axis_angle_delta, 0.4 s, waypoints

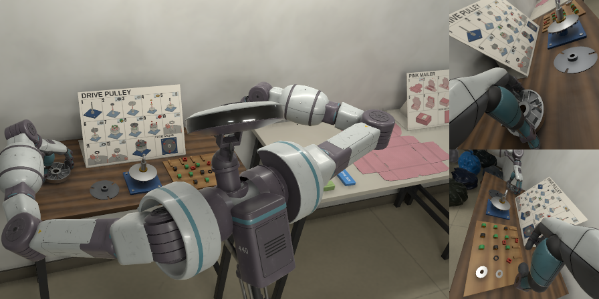R 595 -417 155, 1 -1 -100, 72 69 0, 21, tips 24 30 133, 25 87 135, 8 54 93. L 864 175 24, 0 0 -100, -26 97 1, 108, tips 22 8 153, 30 -121 155, 6 -120 154. Camera -622 759 1326, 58 -57 -59, -62 -77 13

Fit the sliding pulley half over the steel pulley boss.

right position: 0.0 0.0 0.0; rotation: 0.09 -0.09 0.99 0.8; gripper: 2.1; thumb: 0.0 0.0 0.0; index: 0.0 0.0 0.0; middle: 0.0 0.0 0.0
left position: 0.0 0.1 0.0; gripper: 8.6; thumb: 0.0 -3.1 0.4; index: -0.1 2.3 0.1; middle: 0.0 1.0 0.0
